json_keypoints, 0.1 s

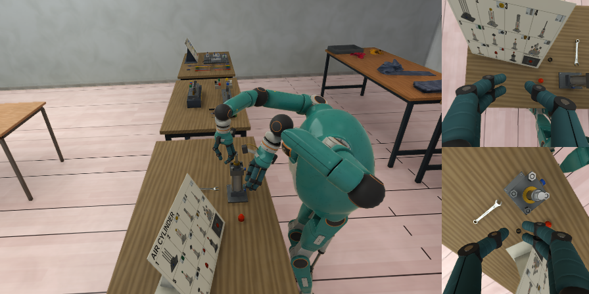R 464 129 234, 1 -2 -100, -89 46 -2, 21, tips 0 -20 145, 12 19 146, -12 18 147. L 332 422 336, 42 8 -91, 16 -99 -2, 30, tips 0 24 146, 12 -23 147, -12 -23 147. Base. Camera 286 1203 940, 15 -85 -51, -99 -15 -3
{"right": {"points": [462.7, 130.4, 354.3, 482.3, 119.1, 234.7, 445.7, 138.0, 234.0], "thumb": [0.0, -19.5, 145.3], "index": [11.5, 19.0, 146.4], "middle": [-11.5, 18.5, 146.6]}, "left": {"points": [282.1, 411.7, 444.8, 336.1, 397.0, 335.7, 327.9, 446.5, 336.5], "thumb": [0.0, 24.2, 145.6], "index": [11.5, -23.2, 146.6], "middle": [-11.5, -23.0, 146.6]}, "base": [0.0, 0.0, 0.000]}

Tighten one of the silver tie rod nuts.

{"right": {"points": [469.1, 131.8, 360.5, 493.0, 126.2, 241.2, 452.7, 134.6, 239.9], "thumb": [0.0, -19.4, 145.2], "index": [11.5, 19.2, 146.3], "middle": [-11.5, 18.6, 146.5]}, "left": {"points": [281.8, 411.6, 444.5, 336.1, 397.0, 335.6, 327.9, 446.3, 336.4], "thumb": [0.0, 24.8, 145.8], "index": [11.5, -23.3, 146.5], "middle": [-11.5, -22.7, 146.7]}, "base": [0.1, 0.0, 0.000]}
